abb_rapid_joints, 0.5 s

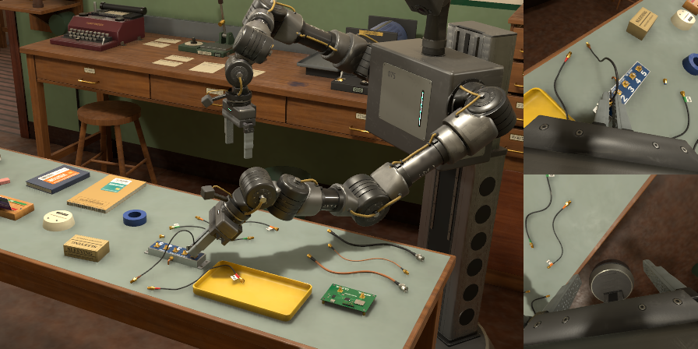R joints 116 11 -110 81 -80 27 158, 576 -122 152, 0 0 -100, 0 -100 0, 110. L joints 54 -9 13 60 -13 -73 -15, 818 163 38, 63 -26 -73, -38 -93 0, 7. Torso joints 611. Camera 1330 1506 849, -41 -82 -40, -90 45 2
T_ROB_R: MoveAbsJ [115.9,10.9,-110.1,80.8,-79.6,27.5,157.9], vmax, fine, tool0;
T_ROB_R: g_MoveTo 110.0;
T_ROB_L: MoveAbsJ [53.6,-8.9,12.5,60.2,-12.8,-73.1,-14.6], vmax, fine, tool0;
T_ROB_L: g_MoveTo 7.3;
Set_torso [611.5];

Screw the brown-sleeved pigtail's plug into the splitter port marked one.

T_ROB_R: MoveAbsJ [116.0,11.0,-110.1,81.0,-79.6,27.4,157.9], vmax, fine, tool0;
T_ROB_L: MoveAbsJ [52.9,-8.7,10.0,61.4,-10.3,-72.9,-12.8], vmax, fine, tool0;
T_ROB_L: g_MoveTo 22.3;
